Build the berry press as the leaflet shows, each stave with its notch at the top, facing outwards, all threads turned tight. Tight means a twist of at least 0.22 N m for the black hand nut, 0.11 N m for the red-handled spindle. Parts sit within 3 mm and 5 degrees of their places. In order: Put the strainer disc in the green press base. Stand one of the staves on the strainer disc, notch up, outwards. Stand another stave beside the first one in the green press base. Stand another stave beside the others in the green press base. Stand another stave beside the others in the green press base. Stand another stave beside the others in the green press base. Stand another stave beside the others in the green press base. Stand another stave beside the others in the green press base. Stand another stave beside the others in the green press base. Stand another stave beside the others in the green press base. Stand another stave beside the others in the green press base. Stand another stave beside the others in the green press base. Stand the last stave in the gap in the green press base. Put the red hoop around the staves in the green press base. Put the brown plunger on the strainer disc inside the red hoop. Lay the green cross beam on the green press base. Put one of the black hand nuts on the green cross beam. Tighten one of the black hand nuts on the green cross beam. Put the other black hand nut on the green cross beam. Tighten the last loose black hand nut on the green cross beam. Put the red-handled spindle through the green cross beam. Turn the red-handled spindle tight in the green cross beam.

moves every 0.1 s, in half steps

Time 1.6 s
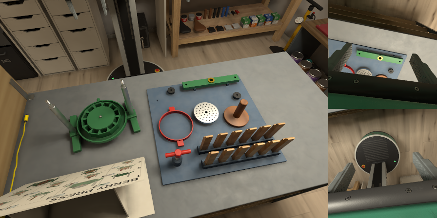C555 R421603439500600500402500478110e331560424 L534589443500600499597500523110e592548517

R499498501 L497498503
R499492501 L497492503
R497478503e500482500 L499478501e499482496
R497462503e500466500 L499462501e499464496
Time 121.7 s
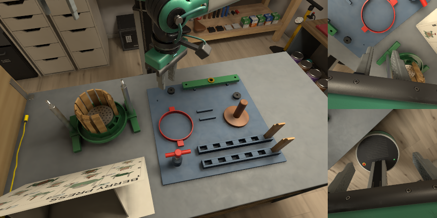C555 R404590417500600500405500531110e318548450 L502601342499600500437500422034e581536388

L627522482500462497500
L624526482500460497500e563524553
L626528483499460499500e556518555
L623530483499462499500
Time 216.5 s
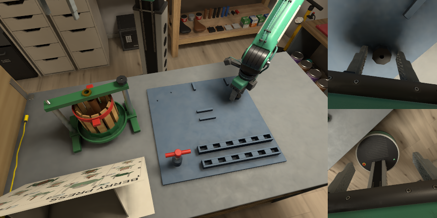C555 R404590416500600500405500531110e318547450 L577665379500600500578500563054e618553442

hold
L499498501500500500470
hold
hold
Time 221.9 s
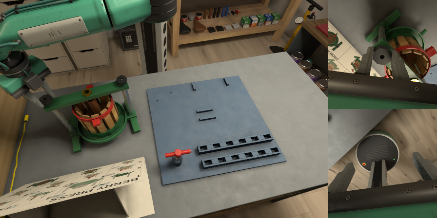C555 R404590417500600500405500531110e318547450 L405612337500600500552500585032e493552371

L500502503500546500500e493500501
L500502503500594500500
L500502503500614500500
L500502503500614500500e493504501
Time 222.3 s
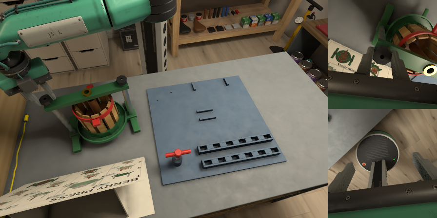C555 R404590417500600500405500531110e318547450 L405612337500600500589500546032e493552371

L500502503501616501500
L500502503501616501500
L499502501501614501500e494506503
L499502501501616501500
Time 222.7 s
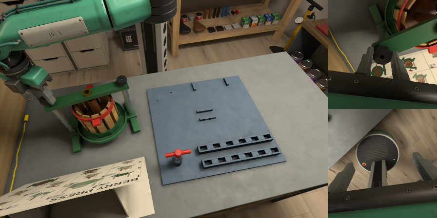C555 R404590417500600500405500531110e318547450 L406612337501600500593499465032e493552371

L499502501501616501500e493502501
L497502503501614501500
L497502503501616501500
L497502503501614501500e493508501
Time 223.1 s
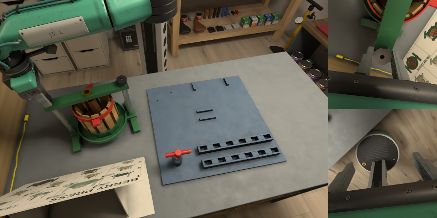C555 R404590417500600500405500531110e318547450 L406612337500600499536499407032e493553371

L496502504503616500500
L496502504503616500500e493506504
L496502504503616500500
L497502506503616500500e494504503
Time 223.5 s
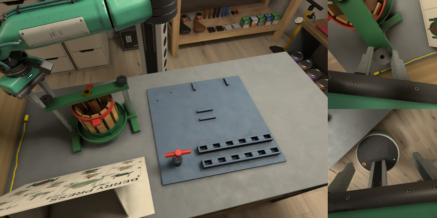C555 R404590416500600500405500531110e318547450 L406612336500600499453499412032e493553371

L497502506503616500500
L497502506503616500500e492504503
L497502506503614500500
L499502507503614500500
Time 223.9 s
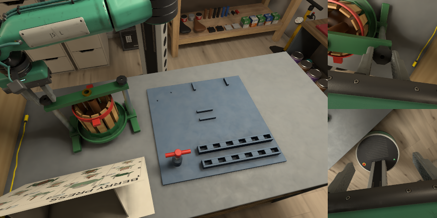C555 R404590416500600500405500531110e318547450 L406612336500600499403499477032e494553370

L499502507503614500500e487504502
L499502507503616500500
L499502507501616499500
L499502507501608499500e486504503
